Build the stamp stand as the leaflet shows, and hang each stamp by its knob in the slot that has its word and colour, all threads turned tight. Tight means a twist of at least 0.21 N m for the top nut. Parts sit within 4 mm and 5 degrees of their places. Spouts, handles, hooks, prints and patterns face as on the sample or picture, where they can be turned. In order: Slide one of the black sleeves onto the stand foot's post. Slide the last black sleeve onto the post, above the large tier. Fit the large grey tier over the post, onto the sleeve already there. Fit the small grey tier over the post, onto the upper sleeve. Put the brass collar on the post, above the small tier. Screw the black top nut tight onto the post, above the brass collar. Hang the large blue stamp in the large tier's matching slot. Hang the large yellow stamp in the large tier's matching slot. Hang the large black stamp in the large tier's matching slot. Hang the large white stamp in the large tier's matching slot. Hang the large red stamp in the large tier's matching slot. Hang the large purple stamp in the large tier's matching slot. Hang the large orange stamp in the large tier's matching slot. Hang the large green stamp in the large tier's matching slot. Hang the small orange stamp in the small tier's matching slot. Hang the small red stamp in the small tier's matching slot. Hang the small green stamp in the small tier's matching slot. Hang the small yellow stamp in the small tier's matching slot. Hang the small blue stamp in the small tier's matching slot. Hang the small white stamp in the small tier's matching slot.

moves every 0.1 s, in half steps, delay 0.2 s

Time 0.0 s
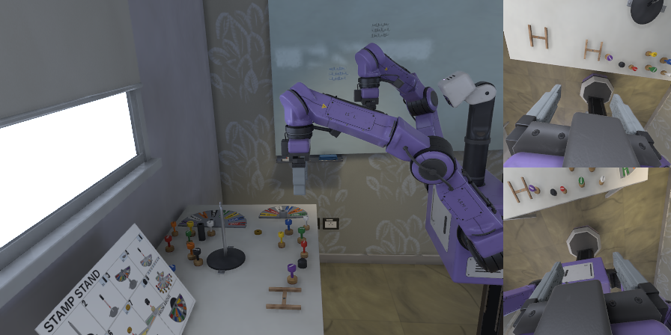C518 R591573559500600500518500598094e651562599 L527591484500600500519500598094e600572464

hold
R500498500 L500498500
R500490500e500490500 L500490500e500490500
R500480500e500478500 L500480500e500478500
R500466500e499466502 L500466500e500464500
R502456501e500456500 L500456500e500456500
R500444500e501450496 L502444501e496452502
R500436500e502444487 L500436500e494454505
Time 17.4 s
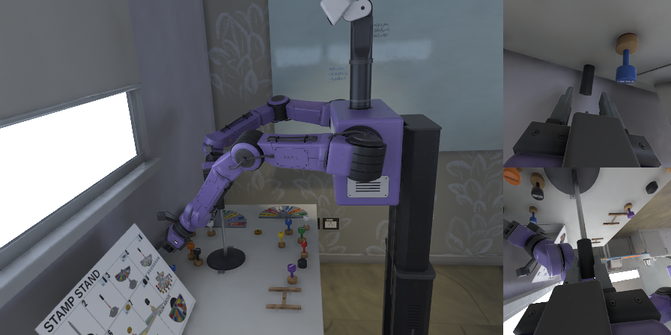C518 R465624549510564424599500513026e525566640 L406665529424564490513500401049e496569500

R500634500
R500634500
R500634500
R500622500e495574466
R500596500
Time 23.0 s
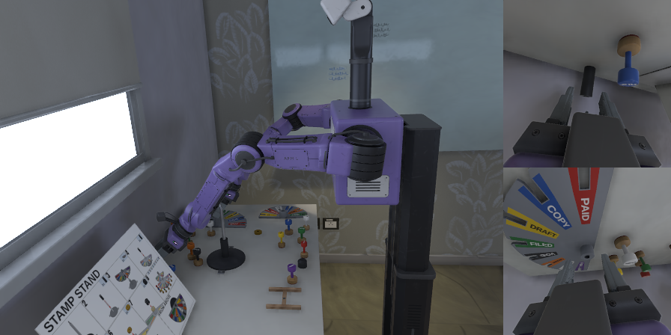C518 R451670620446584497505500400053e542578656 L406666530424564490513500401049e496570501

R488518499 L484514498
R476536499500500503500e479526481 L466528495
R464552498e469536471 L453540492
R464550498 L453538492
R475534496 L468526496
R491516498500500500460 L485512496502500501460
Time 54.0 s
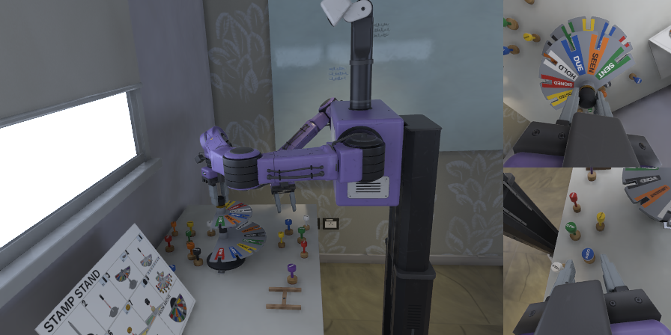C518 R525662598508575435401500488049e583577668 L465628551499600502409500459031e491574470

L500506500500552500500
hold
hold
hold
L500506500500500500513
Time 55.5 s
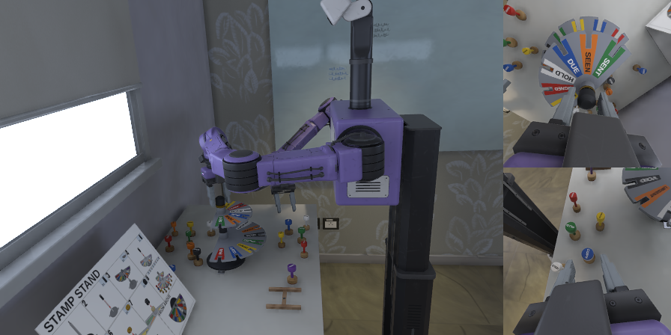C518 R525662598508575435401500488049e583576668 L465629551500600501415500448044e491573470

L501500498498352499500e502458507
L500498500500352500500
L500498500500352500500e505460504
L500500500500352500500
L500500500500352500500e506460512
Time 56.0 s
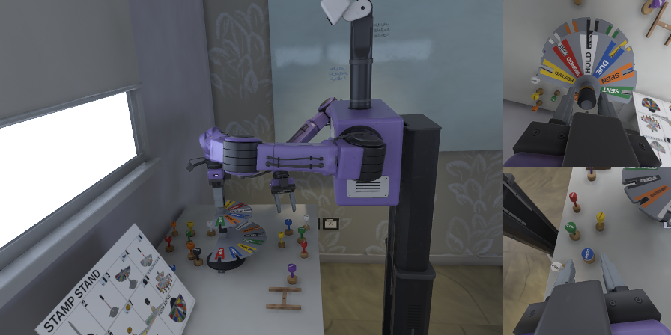C518 R525662598508575435401500488049e583576668 L465629551500600500510500400044e491564471

L500500500500352500500
L500498500500352500500e509456514
L501498498501352498500
L501500498501352498500e512456517
L498500499500352500500
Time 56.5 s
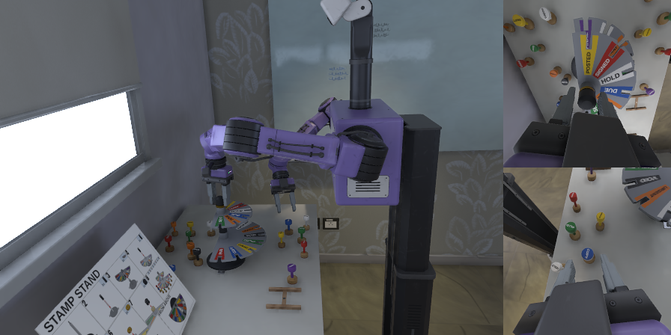C518 R525662598508575435401500488049e583576668 L465629551500600500594500466044e493554474

L500500500498352499500e516458525
L500498500498352499500
L502498501501352498500e521458526
L500498500500352500500
L500500500500352500500e526456532
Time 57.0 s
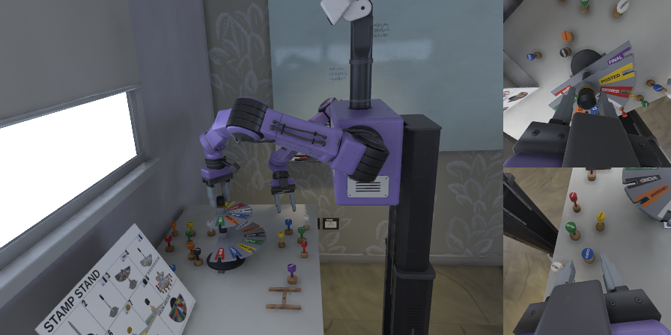C518 R525662598508575435401500488049e583576668 L465628551500600500563500577044e497542480

L500500500500352500500
L500500500500352500500e529460537
L500500500500352500500
L500498500500352500500e533466543
L500498500500352500500
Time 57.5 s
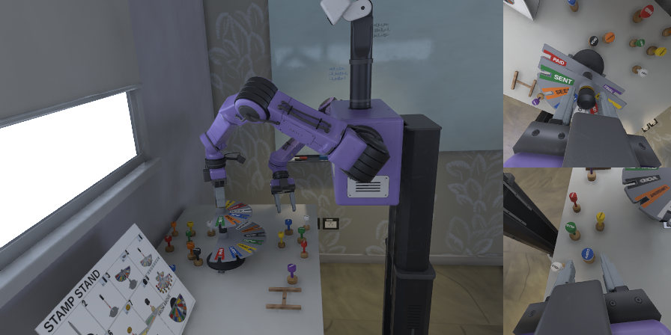C518 R525662598508575435401500488049e583576668 L465629551500600500468500595044e502534486

L500498500500352500500
L500500500500378500500e531480539
L498500499500426500500
L500500500500472500460
L500500497500496500460
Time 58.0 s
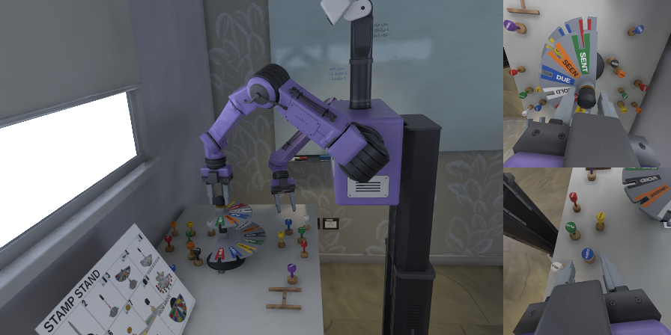C518 R525662598508575435401500488049e583576668 L465628551500600500402500519044e510527497

L500500497500502500465
hold
L500500497500528500500
L500500497500574500500
L500500497500620500500e470520460
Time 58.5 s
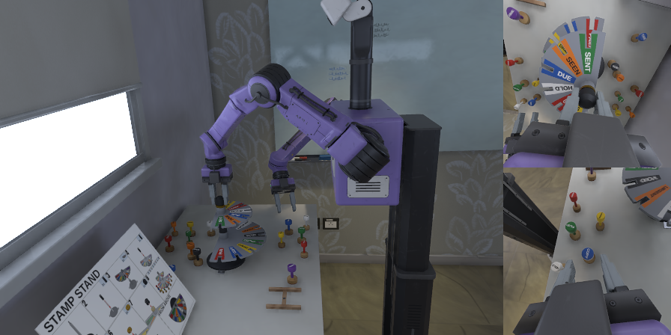C518 R525662598508575435401500488049e583576668 L465628551500600500401500516031e510527497

L498500499500642500500
L498500499500648500500e460534450
L498500499500648500500
L498500499500648500500e465540453
L497500500500648500500
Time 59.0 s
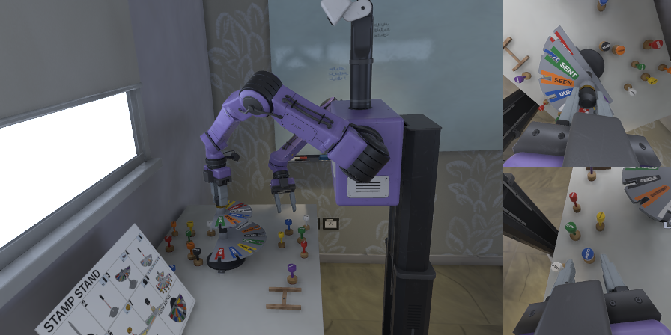C518 R525662598508575435401500488049e583576668 L466628551500600500460500592031e503533488

L497500500502648501500e470546460
L497500500502648501500
L497500500500648500500e474550465
L497500500500648500500
L499500502501648498500e479552471
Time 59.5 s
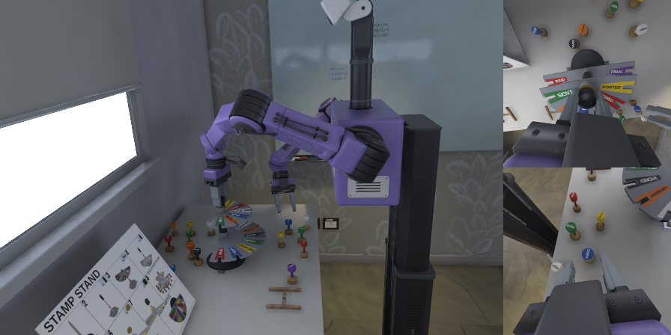C518 R525662598508575435401500488049e583576668 L466628551500600500565500576031e497542480

L499502502500648500500
L499502502500648500500e484550478
L500502503501648498500
L500502503501648498500e486552485
L500502503501648498500
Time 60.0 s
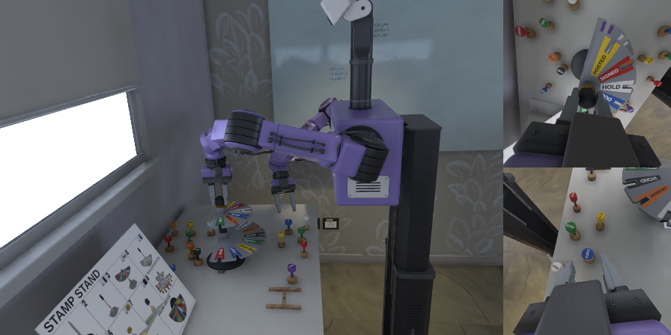C518 R525662598508575435401500488049e583576668 L465629550500600500597500474031e493553474

L500502503500648500500e491548488
L502502501500648500500
L502502501500648500500e493550492
L502502501500650500500
L502502501500650500500e496548495
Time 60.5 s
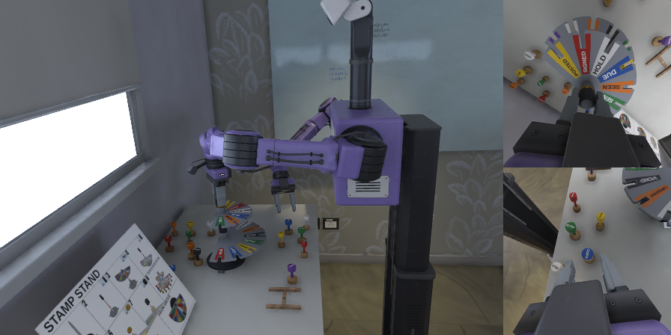C518 R525662598508575435401500488049e583576668 L465629551500600500530500405031e491560472

L503502500500650500500e497546498
L503502500500648500500
L503502500500648500500e500546500
L501502498500648500500
L501502498500648500500e503546500
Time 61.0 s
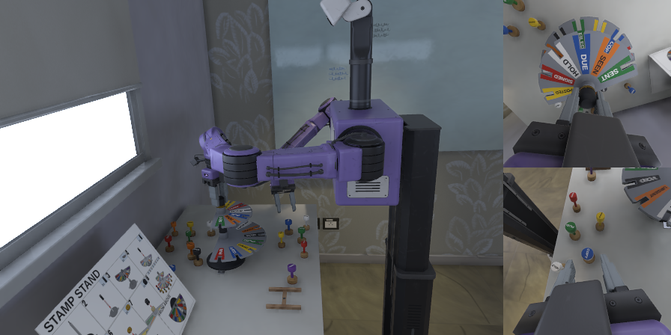C518 R525662598508575435401500488049e583576668 L465629551500600500427500432031e491570471

L501502498500622500500
L501502498500574500500
L500502497500530500500
hold
hold
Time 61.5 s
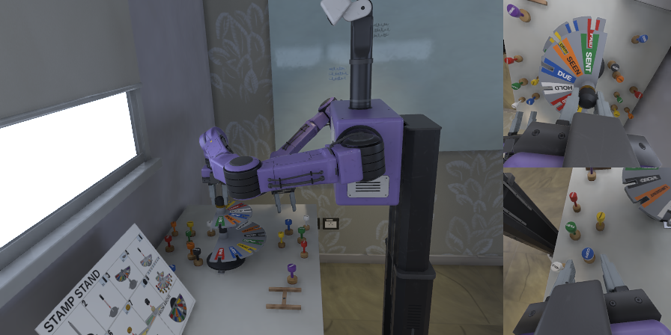C518 R525662598508575435401500488049e583576668 L465629551500600500401500512031e491578471

hold
L500502497500500500513
hold
hold
hold
L502498501500472500500
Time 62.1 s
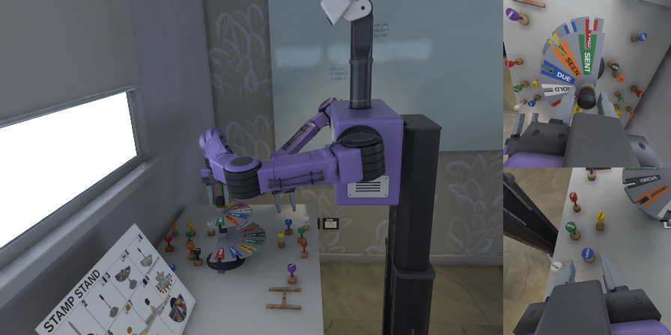C518 R525662598508575435401500488049e583576668 L465629551500600500401500514044e491578471

L502498501500428500500e498482499
L500498500500386500500
L500500500500364500500e498468499
L500500500500358500500
L500500500500358500500e499462504
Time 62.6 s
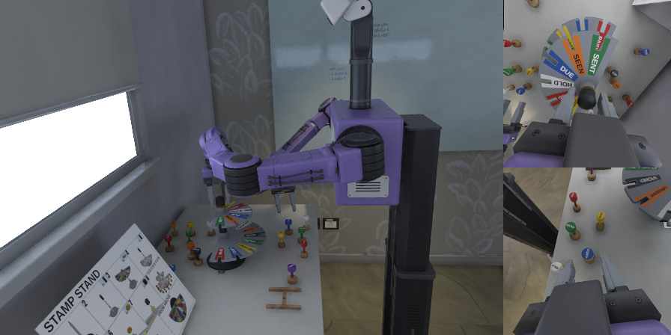C518 R525662598508575435401500488049e583576668 L465629551500600500402500480044e491576471

L500500500500358500500
L500500500500358500500e501464506
L500500500500358500500
L500498500500358500500e504462505
L500498500500358500500
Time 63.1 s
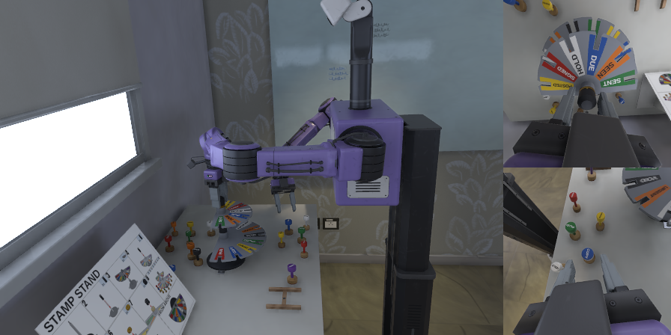C518 R525662598508575435401500488049e583576668 L465629551500600500481500402044e491565471

L502498501500358500500e506460509
L502500501500358500500
L501500498501358498500
L500500497501358498500e510454513
L501498498500358500500e511458516
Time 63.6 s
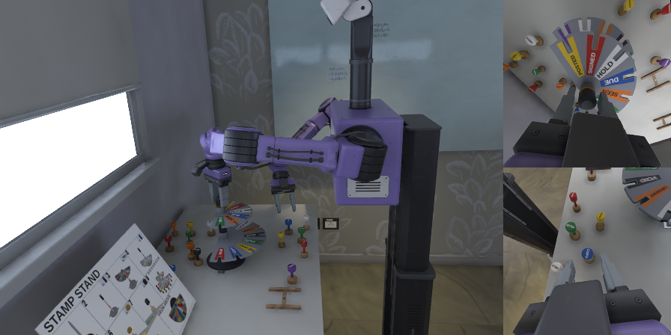C518 R525662598508575435401500488049e583576668 L465629551500600500570500429044e492558473

L500498500500358500500
L500498500500358500500e514456521
L500500500500358500500
L500500500501358498500e516460525
L500498500500358500500
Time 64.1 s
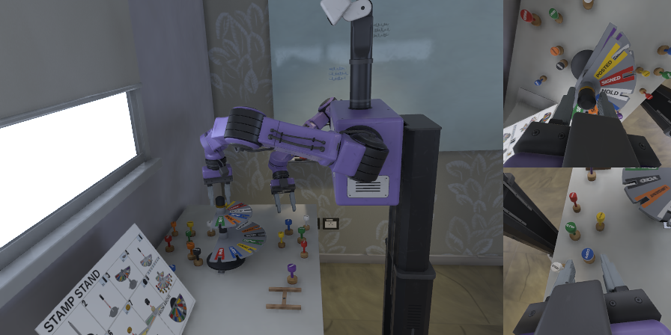C518 R525662598508575435401500488049e583576668 L465629551500600500596500528044e494548476

L498498499500358500500e521460529
L500498500500358500500
L500500500501358498500
L500500500501358498500e528462536
L500500500500360500500
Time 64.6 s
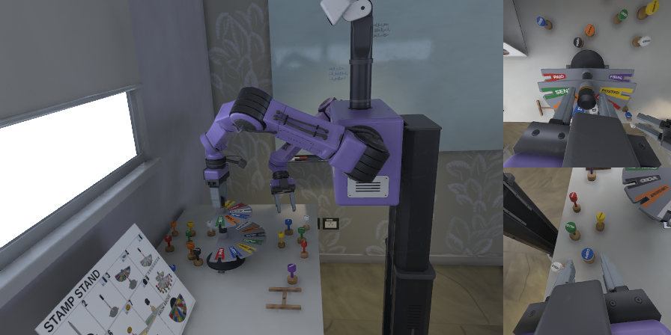C518 R525662598508575435401500488049e583576668 L465629551500600500510500599044e500536484

L500498500500360500500e530468540
L500498500500358500500
L500498500500384500500
L500500500500430500500
L500500500500472500460
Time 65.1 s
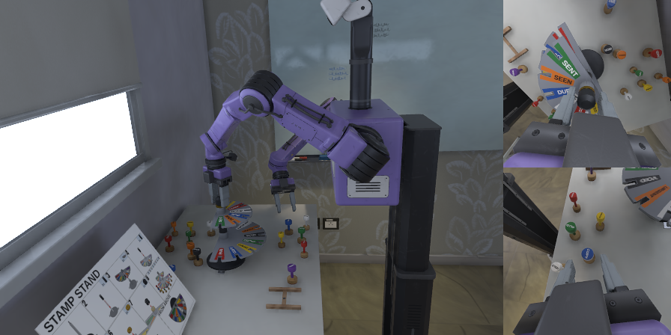C518 R525662598508575435401500488049e583576668 L465629551500600500424500565044e506530492

L500500497500494500460
L500500497500500500462
L498500499
L498500499500528500500e489508484
L498500499500574500500
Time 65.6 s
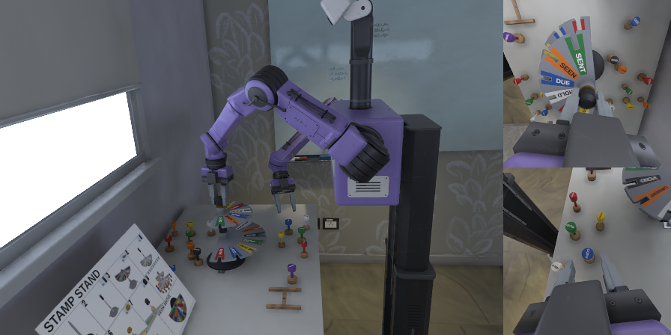C518 R525662598508575435401500488049e583576668 L466629551500600500407500538031e508528495

L498500499500616500500
L498500499500636500500e467532455
L498500499500640500500
L498500499500642500500e465542453
L498500499500642500500
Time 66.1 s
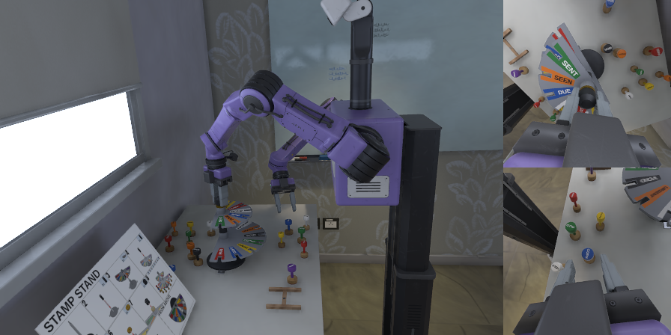C518 R525662598508575435401500488049e583576668 L466629551500600500450500587031e503533488

L497500500500642500500
L497500500500642500500e474546465
L497500500500642500500
L499500502500642500500
L499502502500642500500e479548474
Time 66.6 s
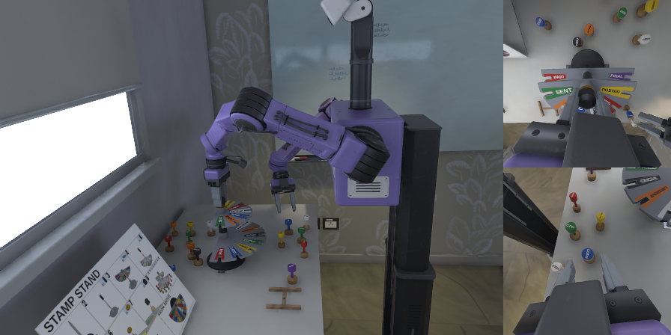C518 R525662598508575435401500488049e583576668 L466629551500600500543500590031e498540481

L499502502500642500500
L499502502500642500500e483552477
L499502502500642500500
L500502503500642500500e488550483
L500502503500642500500
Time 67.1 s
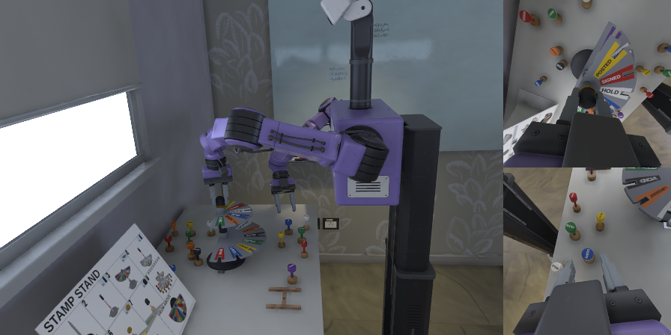C518 R525662598508575435401500488049e583576668 L465629551500600500600500505031e494550475

L500502503500644500500e491548488
L502502501500644500500
L502502501500644500500e493546492
L502502501500642500500
L502502501500642500500e495548496
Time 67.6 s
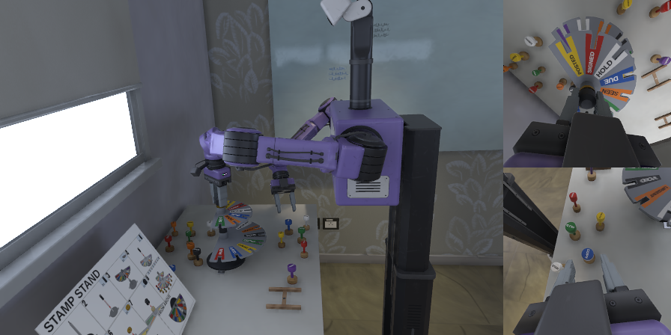C518 R525662598508575435401500488049e583576668 L465629551500600500542500409031e491562472

L502502501500642500500
L502502501500642500500e498546496
L503502500500642500500
L503502500500642500500e500542500
L501502498500642500500
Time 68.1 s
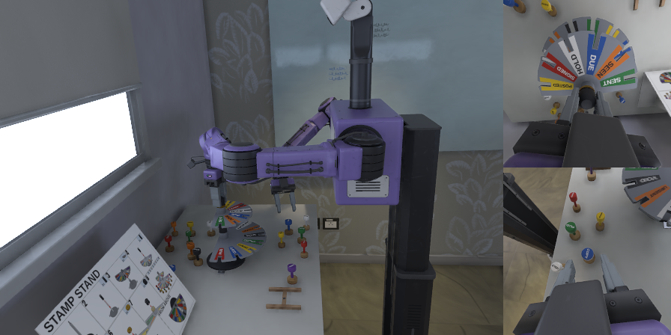C518 R525662598508575435401500488049e583576668 L465629551500600500440500420031e491571471

L501502498500642500500e503544500
L501502498500618500500
L501502498500572500500
hold
hold
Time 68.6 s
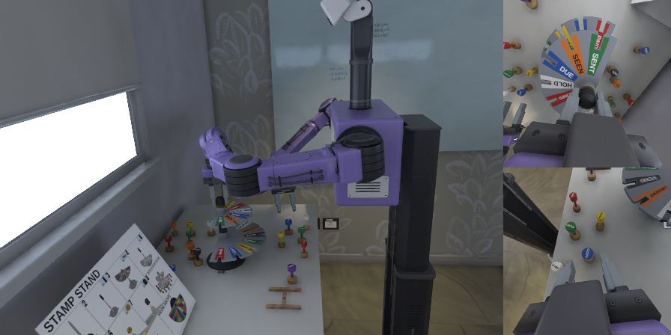C518 R525662598508575435401500488049e583576668 L465629551500600500400500501031e491578471

hold
L500502497500500500513
hold
hold
hold
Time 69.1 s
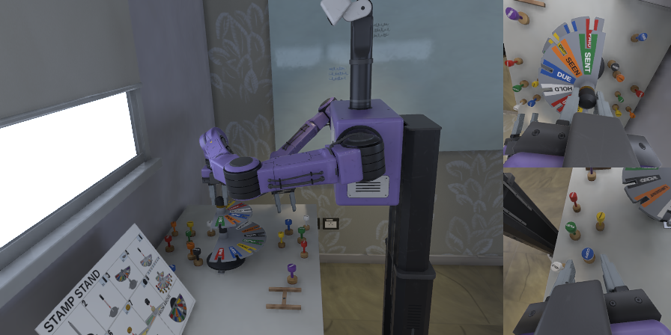C518 R525662598508575435401500488049e583576668 L465629551500600500401500514033e491578471

L502500501500492500500
L502500501500452500500e499492502
L502498501500406500500
L500498500500370500500e497464500
L498498499500360500500
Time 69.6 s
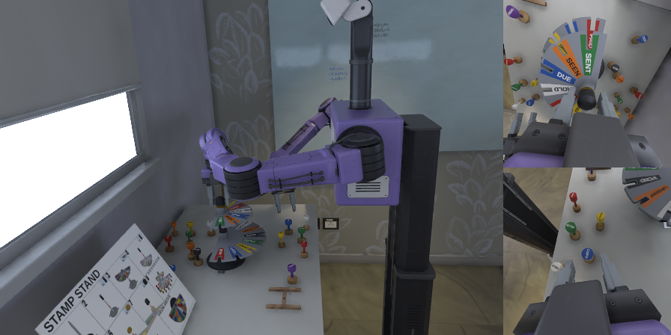C518 R525662598508575435401500488049e583576668 L465629551500600500400500507044e491578471

L500500500500358500500e499466502
L500500500500358500500
L500500500500358500500
L500498500500358500500e502458504
L500498500500358500500
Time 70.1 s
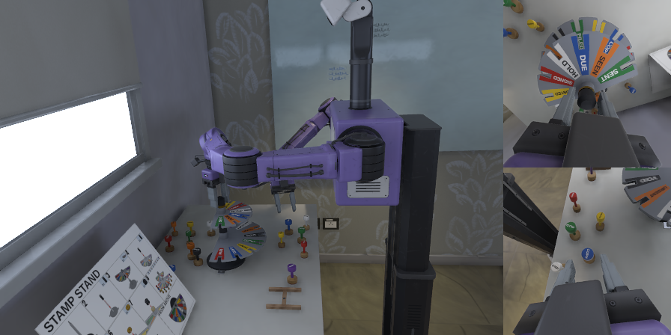C518 R525662598508575435401500488049e583576668 L465629551500600500442500419044e491570471

L500500500500358500500e504464505
L500500500500358500500
L500500500500358500500e506462509
L500498500500358500500
L501498498500358500500e509458512
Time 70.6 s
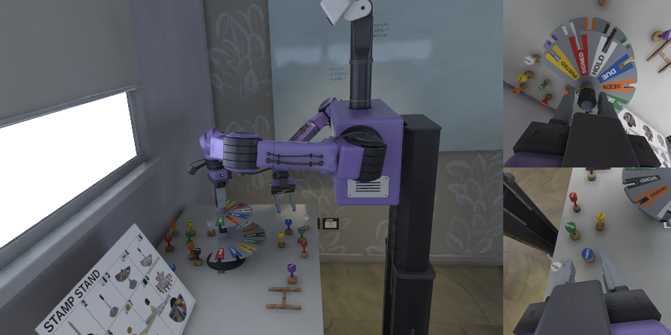C518 R525662598508575435401500488049e583576668 L465629551500600500544500410044e491561472

L500498500500358500500
L500500500500358500500e511460516
L500500500501358498500
L500500500501358498500
L500498500500358500500e517454523
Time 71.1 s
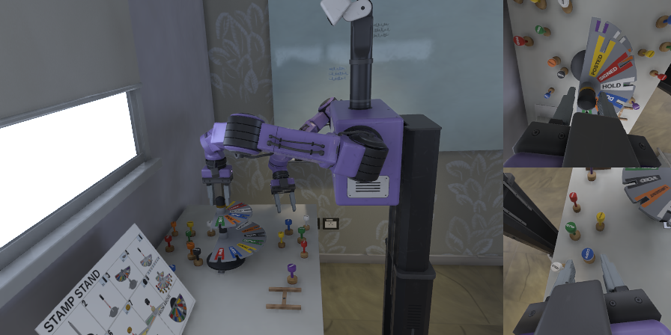C518 R525662598508575435401500488049e583576668 L465629551500600500600500507044e494550476

L500498500500358500500
L501498498500358500500
L501500498500358500500e523458530
L500500500500358500500
L500500500501358498500
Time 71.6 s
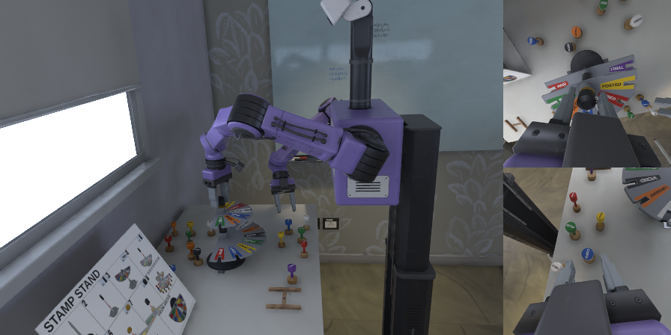C518 R525662598508575435401500488049e583576668 L465629551500600500541500591044e498539482

L500498500500360500500e528462539
L500498500500360500500
L500500500500360500500
L498500499500366500500e531472541
L500498500500406500500
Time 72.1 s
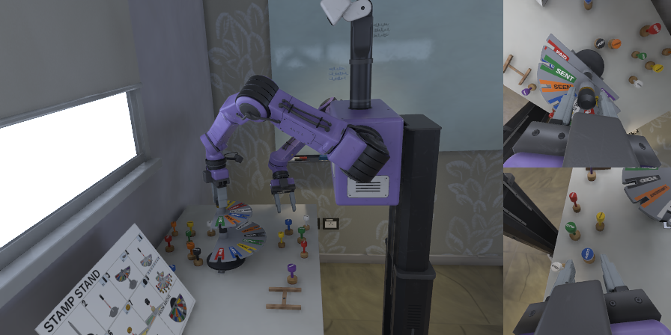C518 R525662598508575435401500488049e583576668 L466629551500600500449500586044e503533488

L500498500500452500460
L500500500500486500460
L498500499500498500468
L498500499
L498500499500510500500
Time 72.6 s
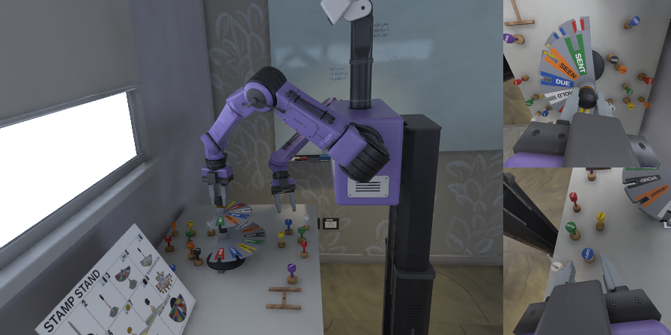C518 R525662598508575435401500488049e583576668 L465629551500600500408500538030e508529494

L498500499500548500500
L498502499500594500500e475520466
L498502499500628500500
L498502499500640500500
L498502499501642498500e467540455
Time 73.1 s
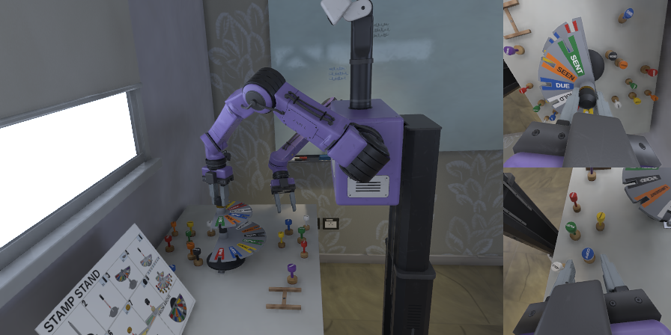C518 R525662598508575435401500488049e583576668 L466629551500600500419500559030e506530492

L498502499501644498500
L497502500501644498500e468548456
L497502500501642498500
L497502500501642498500e474548465
L499502502501642498500
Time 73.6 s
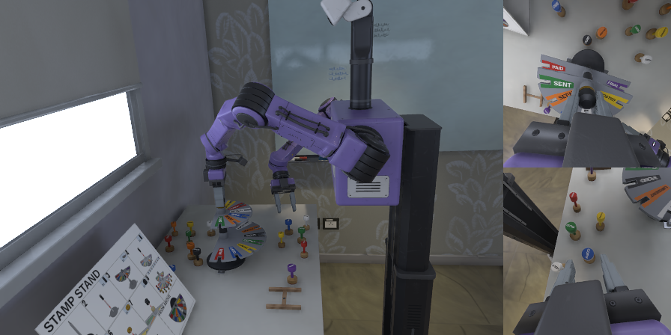C518 R525662598508575435401500488049e583576668 L466629551500600500523500597030e498540482

L499502502500642500500e479550469
L499502502500642500500
L499502502501642498500
L499502502501644498500e487548478
L499502502501644498500
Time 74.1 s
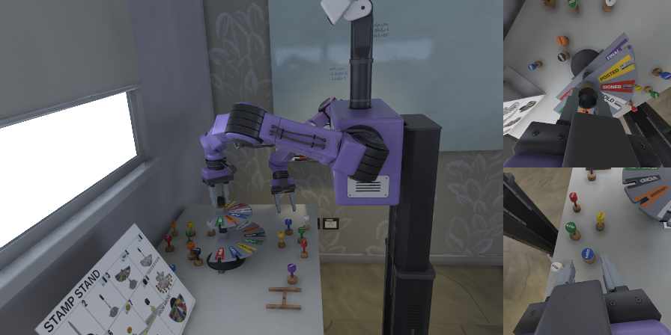C518 R525662598508575435401500488049e583576668 L465629551500600500593500536030e494548476

L500502503501644498500e488554483
L502502501501644498500
L502502501501644498500e491548488
L502502501501646498500
L502502501500644500500e494548491
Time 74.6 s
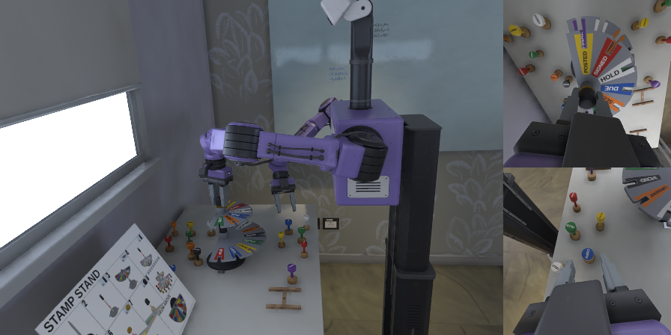C518 R525662598508575435401500488049e583576668 L465629551500600500577500436031e492557473

L502502501500644500500
L502502501502644501500e496552492
L502504501503644500500
L502504501503644500500e499548494
L502504501501646498500
